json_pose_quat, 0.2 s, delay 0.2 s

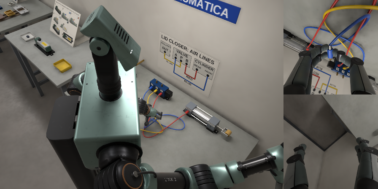R 621 -145 302, 0 0 -100, 0 100 0, 126, tips 0 -75 146, 12 74 147, -12 74 147. L 254 366 97, 47 33 -82, -84 44 -31, 8, tips 0 12 144, 12 -12 147, -12 -14 147. Base. Camera 118 -457 1173, 4 68 -73, 100 -7 -1
{"right": {"position": [0.621, -0.145, 0.302], "rotation": [0.001, 0.000, -1.000, 0.000], "gripper": 0.126, "thumb": [0.000, -0.075, 0.146], "index": [0.012, 0.074, 0.147], "middle": [-0.012, 0.074, 0.147]}, "left": {"position": [0.254, 0.366, 0.097], "rotation": [0.301, -0.531, 0.792, 0.005], "gripper": 0.008, "thumb": [0.000, 0.012, 0.144], "index": [0.012, -0.012, 0.147], "middle": [-0.012, -0.014, 0.147]}, "base": [0.000, 0.000, 0.000]}

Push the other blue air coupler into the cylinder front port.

{"left": {"position": [0.268, 0.361, 0.097], "rotation": [0.297, -0.521, 0.800, 0.004], "gripper": 0.000, "thumb": [0.000, -0.014, 0.128], "index": [0.012, 0.011, 0.135], "middle": [-0.012, 0.010, 0.135]}, "base": [0.000, 0.000, 0.001]}
